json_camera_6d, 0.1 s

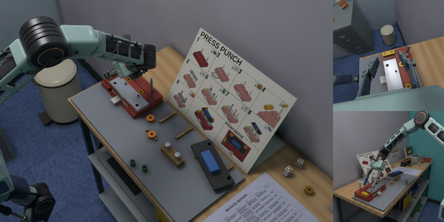R -182 -147 1439, -42 5 91, 79 -48 39, 68. Base. Camera 1117, 0 -64 -76
{"arm": {"position": [-0.182, -0.147, 1.439], "rotation": [-0.452, -0.878, -0.160, 0.786, -0.477, 0.394], "gripper": 0.068}, "base": [0.000, 0.000, 0.000]}

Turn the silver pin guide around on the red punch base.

{"arm": {"position": [-0.153, -0.121, 1.411], "rotation": [-0.464, -0.876, -0.129, 0.786, -0.475, 0.395], "gripper": 0.068}, "base": [0.000, 0.000, 0.000]}
